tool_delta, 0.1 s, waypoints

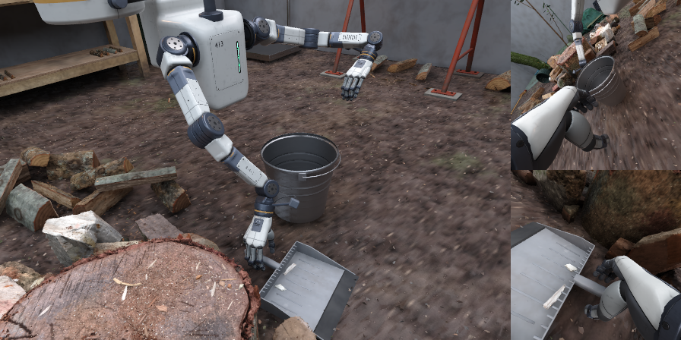R -17 795 705, 16 98 -9, -53 1 -85, 59, tips 11 10 124, 21 84 125, 4 84 125, -13 85 122, -18 34 83. L 349 490 1265, -8 99 -7, 68 11 72, 60, tips 14 -9 124, 21 -84 125, 4 -85 126, -12 -85 122, -28 -87 109. Camera 849, -4 55 84, 100 7 0

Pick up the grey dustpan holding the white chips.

R500501511500501499501t500500500i500500500m500500499r500500500l501500501 L500499500498500499500t500500500i500500500r500500500l500500500
